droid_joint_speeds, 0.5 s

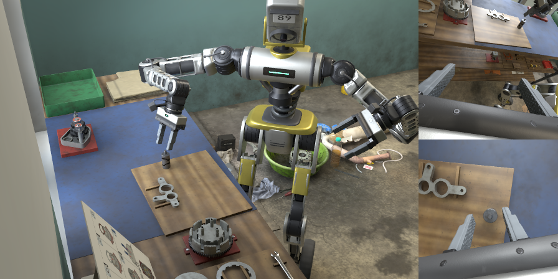R joints 54 75 -49 127 -116 95 75, 405 -346 963, 33 -19 -93, -49 -87 0, 48. L joints 23 54 10 112 -72 93 -26, 397 256 1070, 24 -78 -57, -91 -39 16, 110. Torso joints 399. Base. Camera 1705 242 1864, -81 -26 -53, -30 95 -2

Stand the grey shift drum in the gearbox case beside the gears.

[-0.10, 0.01, -0.05, -0.01, -0.10, -0.11, 0.02, 0.56, 0.00, 0.00, 0.00, 0.00, 0.00, 0.00, 0.00, 0.00, 0.000, 0.000, 0.000, 0.000]
